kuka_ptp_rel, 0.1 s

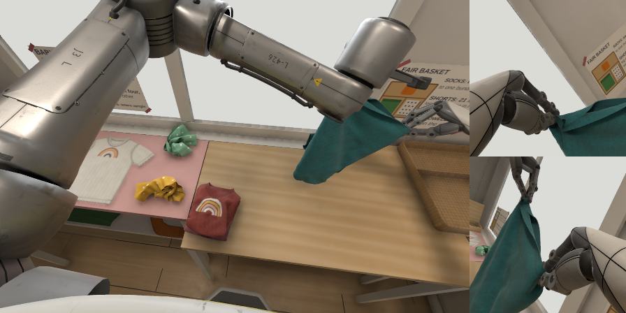R joints 19 67 -5 90 128 -58 -48, 625 -409 1185, 20 58 -79, 58 58 57, 0, tips 17 44 135, 26 54 136, 6 53 136, -11 51 132. L joints 102 20 -87 105 37 -80 103, 631 -206 1314, 37 -9 -92, -89 24 -39, 0, tips 19 -52 133, 28 -60 137, 3 -49 133, -11 -49 131. Torso joints 913. Base. Head 9 52. Camera 132 7 1605, 61 9 -79, 15 -99 0

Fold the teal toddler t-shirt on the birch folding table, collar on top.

R: PTP_REL {A1 -1.53, A2 3.46, A3 -0.58, A4 3.28, A5 -0.05, A6 4.72, A7 2.13}
L: PTP_REL {A1 -0.32, A2 0.85, A3 -0.03, A4 0.64, A5 -0.59, A6 1.43, A7 -0.85}
SET_torso({t1 -1.4})
